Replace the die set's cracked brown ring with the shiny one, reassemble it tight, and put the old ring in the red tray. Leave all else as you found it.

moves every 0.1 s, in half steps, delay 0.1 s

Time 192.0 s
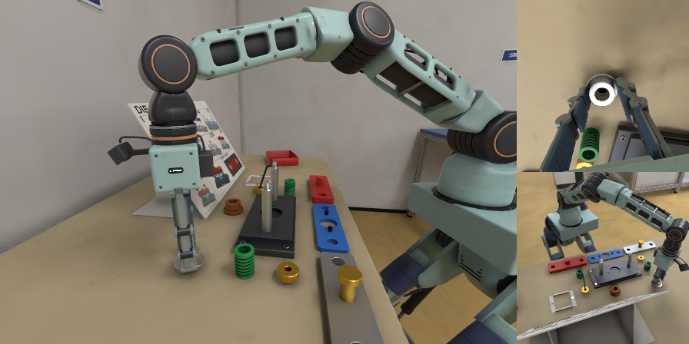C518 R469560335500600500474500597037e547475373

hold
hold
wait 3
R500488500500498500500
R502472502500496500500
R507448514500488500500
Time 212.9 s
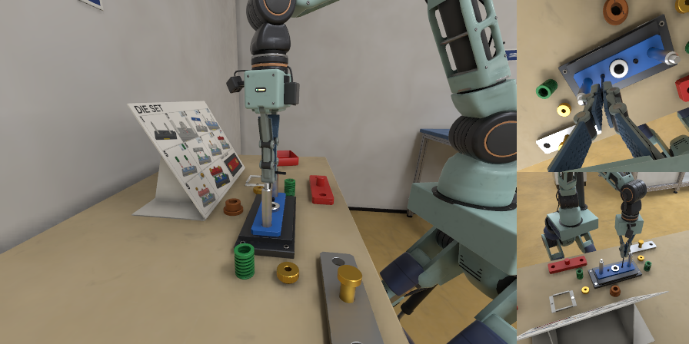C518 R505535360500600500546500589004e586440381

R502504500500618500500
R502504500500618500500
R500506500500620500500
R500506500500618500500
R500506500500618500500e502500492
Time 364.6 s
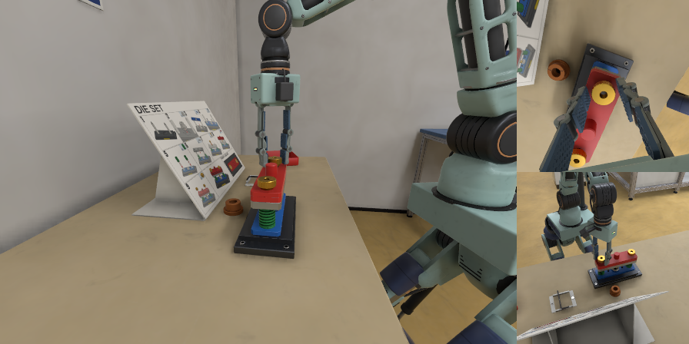C518 R510534387500600500585500552045e593437376

R500500500500382498500
R500500500500382498500
R500500500500380500500
R500500500500382500500
R500500500500382500500
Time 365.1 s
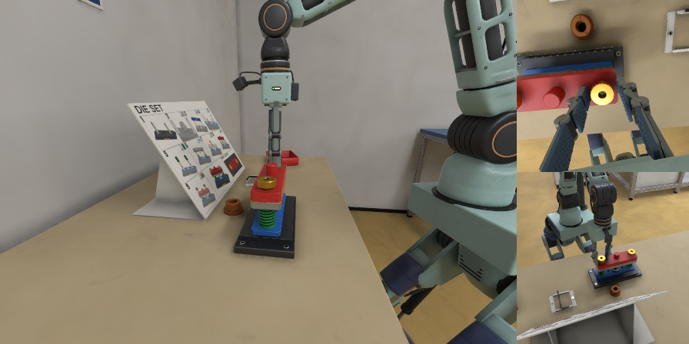C518 R510534387500600500490500600044e593437379

R500500500500382500500
R500500500500382500500
R500500500500382500500
R500500500500380500500
R500500500500380500500
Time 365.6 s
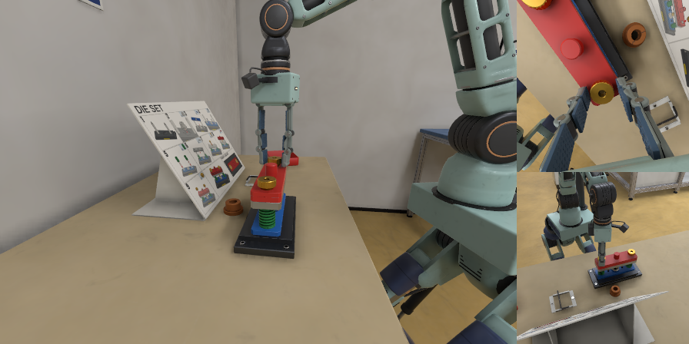C518 R510534387500600500411500545044e593437381

R500500500502382500500
R500500500502382500500
R500500500500382500500
R500500500500390500460
R500500500500432500460
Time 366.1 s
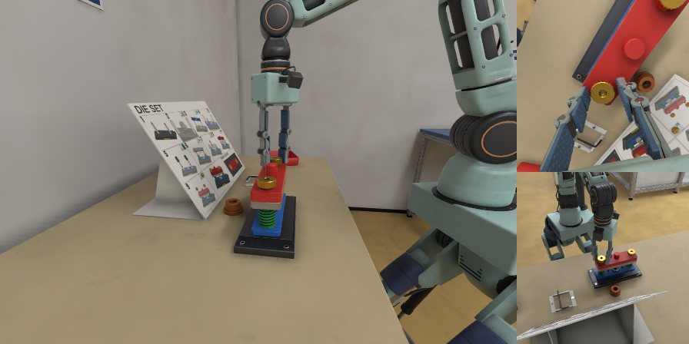C518 R510534387500600500428500430044e593437384

R500500500500476500460
R500500500500496500465
hold
hold
R500500500500508500500
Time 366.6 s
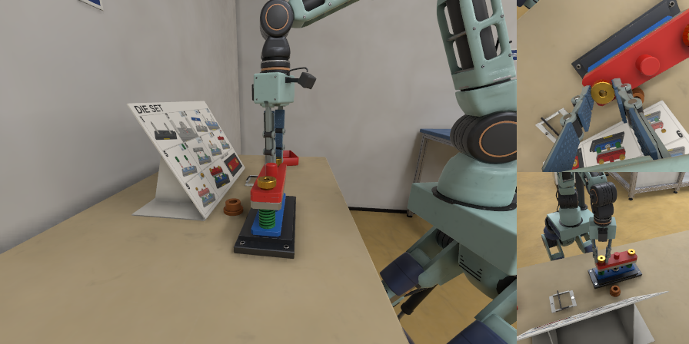C518 R510534387500600500453500412032e593437385

R500500500500550500500
R500500500500596500500
R500500500500616500500
R500500500500616500500
R500500500500618500500
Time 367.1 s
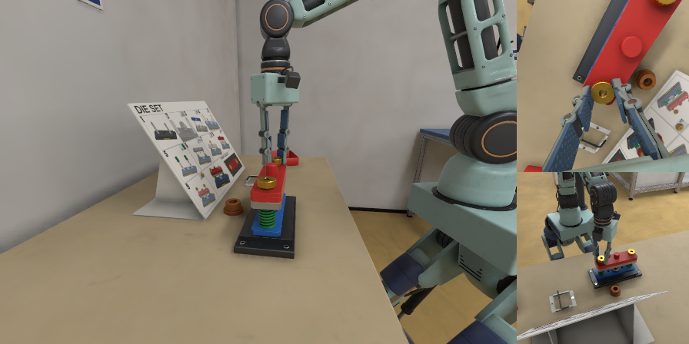C518 R510534387500600500412500453032e593437383

R500500500500618500500
R500500500500620500500
R498500500500620500500
R498500500500618500500
R498500502500618500500
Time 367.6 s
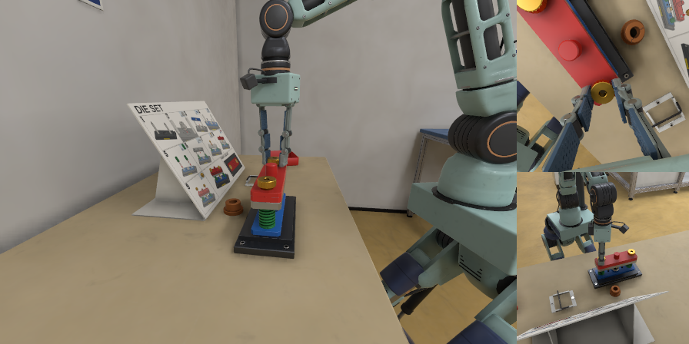C518 R510534387500600500413500550032e593437380

R498500502500618500500
R498500502500618500500
R498500502500620500500
R498500502500618500500
R498500502500618500500
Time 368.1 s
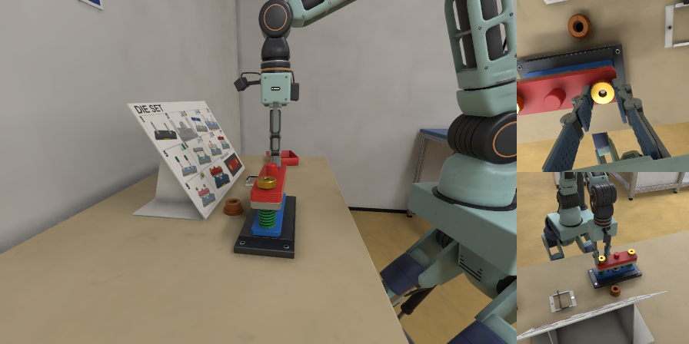C518 R510534387500600500507500600032e593437378

R497500503502618500500
R497500503502618500500
R497500503502620500500
R499500504502620500500
R499500504502618500500
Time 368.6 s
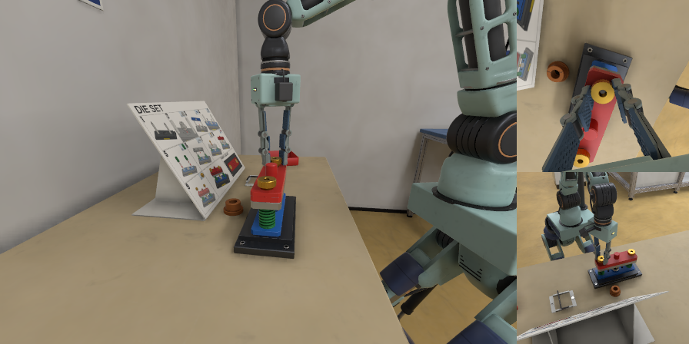C518 R510534386500600500597500526032e592437375

R499500504502618500500
R499500504502620500500
R499500504502620500500
R499500504502612500500
R501500504502570500500
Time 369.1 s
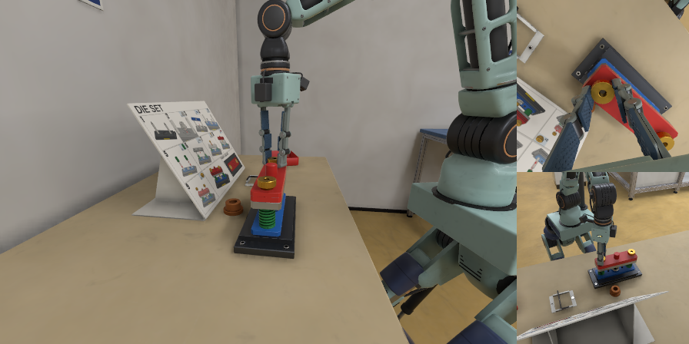C518 R510534387500600500566500425032e592437372

hold
hold
R502500502502500500500
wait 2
R502500502502500500512
hold
